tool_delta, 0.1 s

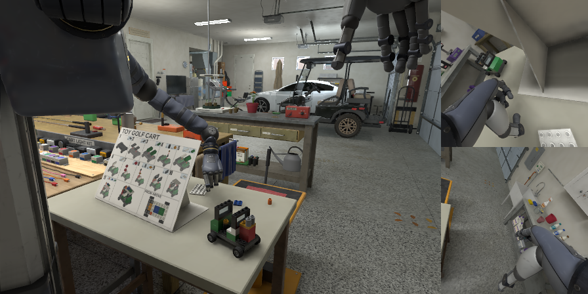R 217 -28 400, 0 100 0, 92 0 40, 96, tips 15 -12 123, 21 106 124, 4 106 125, -13 107 122, -28 104 102. L -44 407 918, 0 100 0, -9 0 100, 21, tips 16 -21 106, 17 -72 107, 6 -43 74, -10 -40 66, -22 -39 59. Base. Camera 458, 0 25 97, 100 -1 0

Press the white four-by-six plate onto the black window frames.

R499500500 L517558519499500470497t501497499i501504498m500500499r500500498l501501499 B500500500
